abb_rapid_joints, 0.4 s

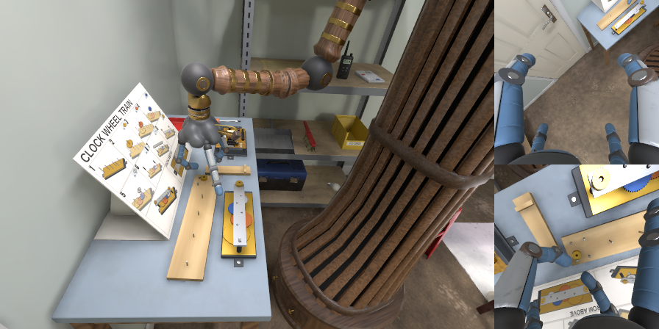R joints 16 10 -26 91 5 -100 5, 605 -183 69, 0 0 -100, 100 9 0, 31, tips 0 -26 163, 146 0 158, 0 25 162, -143 0 161. L joints 101 50 -46 132 83 -115 86, 426 566 582, 49 -16 -86, -27 -96 2, 195, tips 0 110 179, 110 0 179, 0 -110 179, -110 0 179. Torso joints 575. Camera 720 447 575, -31 -73 -61, -94 35 6
T_ROB_R: MoveAbsJ [16.4,10.1,-26.2,91.2,4.8,-100.4,5.0], vmax, fine, tool0;
T_ROB_R: g_MoveTo 31.2;
T_ROB_R: Set_thumb [0.0,-25.8,162.8];
T_ROB_R: Set_index [145.7,-0.1,157.9];
T_ROB_R: Set_middle [-0.1,25.1,162.3];
T_ROB_R: Set_ring [-142.6,0.0,160.6];
T_ROB_L: MoveAbsJ [100.8,50.4,-45.8,132.1,83.5,-114.8,86.3], vmax, fine, tool0;
T_ROB_L: g_MoveTo 195.4;
T_ROB_L: Set_thumb [0.0,109.8,178.8];
T_ROB_L: Set_index [109.9,0.0,178.8];
T_ROB_L: Set_middle [0.0,-109.9,178.8];
T_ROB_L: Set_ring [-109.9,0.0,178.8];
Set_torso [575.2];

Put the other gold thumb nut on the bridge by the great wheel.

T_ROB_R: MoveAbsJ [16.3,10.0,-26.1,90.6,4.6,-99.5,4.9], vmax, fine, tool0;
T_ROB_R: g_MoveTo 31.1;
T_ROB_R: Set_thumb [0.0,-25.9,162.9];
T_ROB_R: Set_index [145.2,-0.2,157.9];
T_ROB_R: Set_middle [-0.1,25.5,162.3];
T_ROB_R: Set_ring [-147.0,0.0,156.5];
T_ROB_L: MoveAbsJ [100.8,50.4,-45.8,132.1,83.5,-114.8,86.4], vmax, fine, tool0;
